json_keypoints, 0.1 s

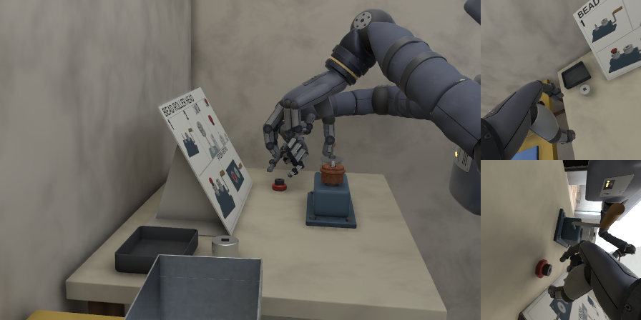R 525 -226 852, 47 61 -64, -79 61 0, 36, tips 15 11 124, 15 82 126, 6 44 74, -10 40 66, -22 39 59. L 471 299 1022, 0 0 -100, -99 -15 0, 72, tips 15 -3 124, 24 -90 125, 6 -91 125, -10 -40 66, -21 -39 59. Camera 465 1237 1215, 11 -97 -22, -99 -12 2
{"right": {"points": [468.9, -299.2, 929.0, 547.5, -243.4, 852.1, 502.8, -209.1, 852.0], "thumb": [15.1, 11.5, 124.3], "index": [15.1, 82.2, 125.6], "middle": [6.2, 43.6, 74.5], "ring": [-9.8, 40.1, 66.1], "little": [-21.8, 38.6, 59.3]}, "left": {"points": [471.3, 298.7, 1141.9, 425.9, 291.6, 1021.9, 516.9, 305.5, 1022.0], "thumb": [15.2, -3.3, 124.3], "index": [23.8, -90.1, 125.5], "middle": [5.9, -90.6, 125.3], "ring": [-10.0, -39.9, 65.6], "little": [-20.9, -38.9, 59.1]}}

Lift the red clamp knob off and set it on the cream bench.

{"right": {"points": [469.7, -298.4, 921.9, 547.5, -242.1, 844.9, 503.8, -208.6, 844.9], "thumb": [15.1, 13.5, 124.3], "index": [15.1, 81.2, 125.6], "middle": [6.0, 43.6, 75.1], "ring": [-9.9, 40.3, 66.7], "little": [-21.6, 38.6, 59.3]}, "left": {"points": [471.2, 298.9, 1142.0, 425.8, 291.8, 1022.0, 516.9, 305.7, 1022.1], "thumb": [15.3, -3.0, 124.3], "index": [23.8, -90.3, 125.5], "middle": [5.8, -90.3, 125.3], "ring": [-10.1, -40.0, 65.5], "little": [-20.6, -38.9, 59.0]}}
